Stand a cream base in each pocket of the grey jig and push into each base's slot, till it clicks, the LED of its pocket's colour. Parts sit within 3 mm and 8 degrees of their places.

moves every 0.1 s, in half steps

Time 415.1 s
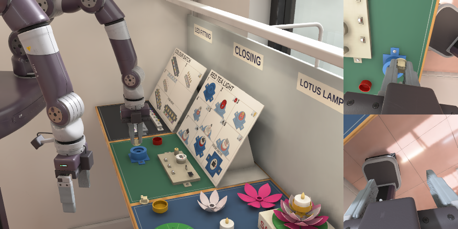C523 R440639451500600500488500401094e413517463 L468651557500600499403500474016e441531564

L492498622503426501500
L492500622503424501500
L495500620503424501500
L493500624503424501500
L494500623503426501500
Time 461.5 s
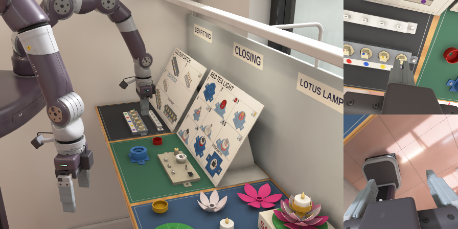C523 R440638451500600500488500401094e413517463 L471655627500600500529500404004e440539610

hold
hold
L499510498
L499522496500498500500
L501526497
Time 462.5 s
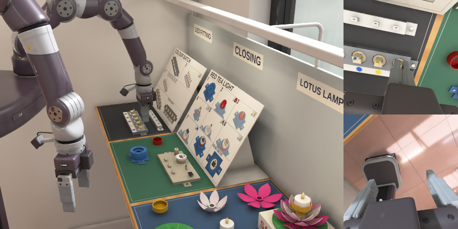C523 R440638452500600500488500401094e413517463 L471663626500600500530500404004e442545610

L497514499
L497518499
L499516498
L500510500
L497504499
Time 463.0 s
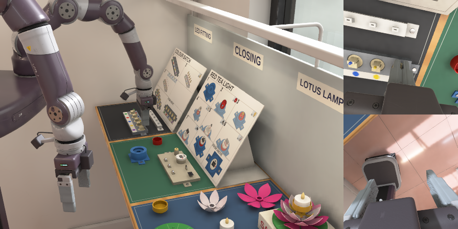C523 R440638452500600500488500401094e413517463 L472667626500600500530500404004e443549611

hold
hold
L497498499
L497492499
hold
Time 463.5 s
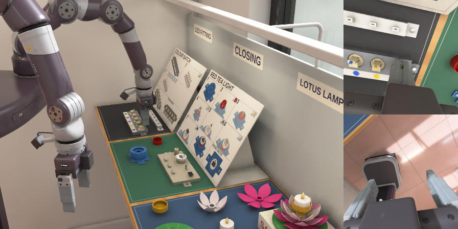C523 R440638452500600500488500401094e413518463 L471666626500600500530500405004e442548611

hold
hold
L499500498
L499504498
hold
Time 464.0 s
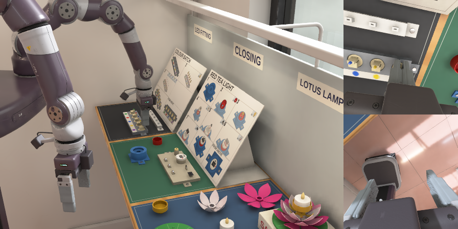C523 R440638452500600500488500401094e413517463 L471667626500600500530500404004e443548611

L497500499500500500512
hold
hold
L500498500
L500494500
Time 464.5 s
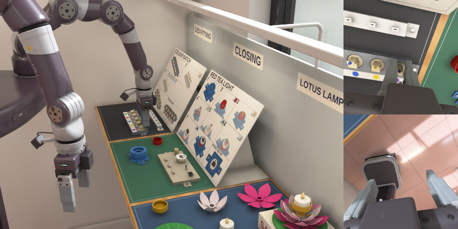C523 R440638452500600500488500401094e413517463 L472667626500600500530500404016e443549611

L499484498
L497468499500500500540
L492446498500500500540
L484428494500500500537
L472426490
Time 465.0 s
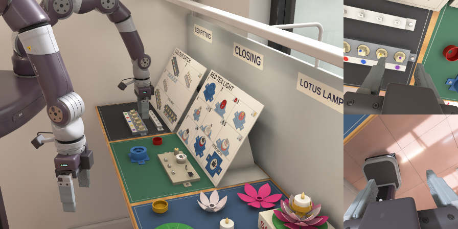C523 R440638452500600500488500401094e413517463 L469654625500600500530500404056e439539609

L462434490
L467450491
L478470493
L488486496
hold
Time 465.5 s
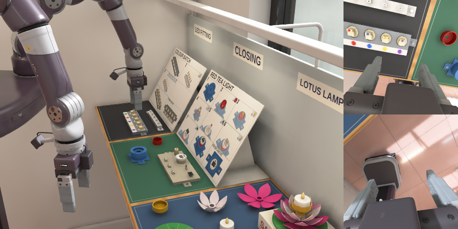C523 R440638451500600500488500401094e413518463 L463645623500600500530500405070e433527607

hold
hold
hold
hold
hold
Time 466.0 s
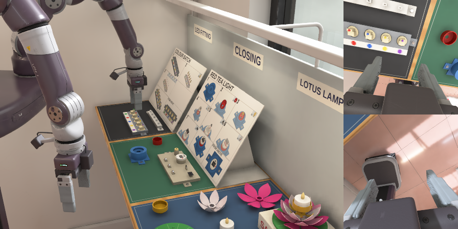C523 R440638452500600500488500401094e413517463 L463645623500600500530500405070e433527607

hold
hold
hold
hold
hold
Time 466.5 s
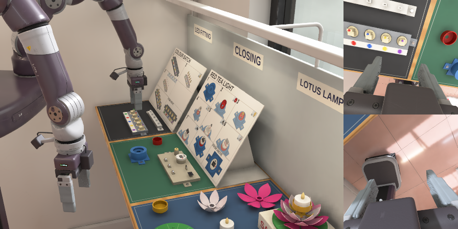C523 R440638452500600500488500401094e413517463 L463645623500600500530500404070e433527607

done
